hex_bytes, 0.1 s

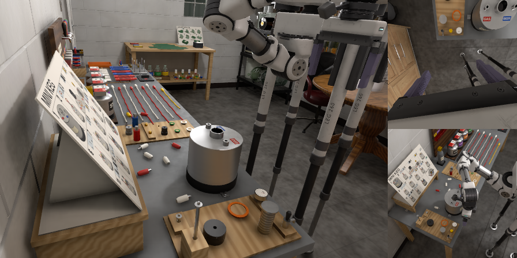R 340 115 576, 0 100 0, -57 0 82, 110. Base. Camera 518, 3 43 90, 100 -7 0

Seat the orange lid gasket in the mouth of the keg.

88682A8ED7FD7FD89F5D1800800800
